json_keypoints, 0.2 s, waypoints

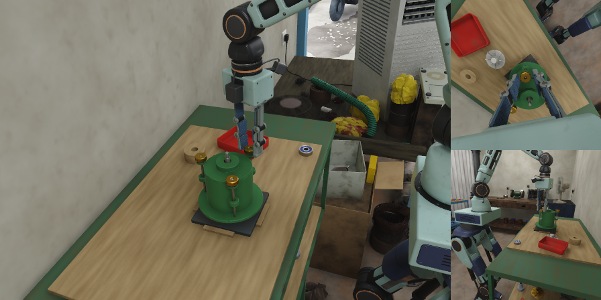R 463 33 176, 0 1 -100, -91 41 1, 35. Base. Camera 203 735 683, 35 -75 -57, -92 -37 -7
{"arm": {"points": [464.0, 32.2, 296.0, 488.3, 22.2, 175.8, 438.4, 44.6, 176.3]}, "base": [0.0, 0.0, 0.000]}

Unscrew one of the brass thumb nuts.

{"arm": {"points": [464.6, 32.6, 296.2, 476.4, 22.8, 176.0, 451.3, 43.9, 176.3]}, "base": [-0.1, 0.2, 0.000]}
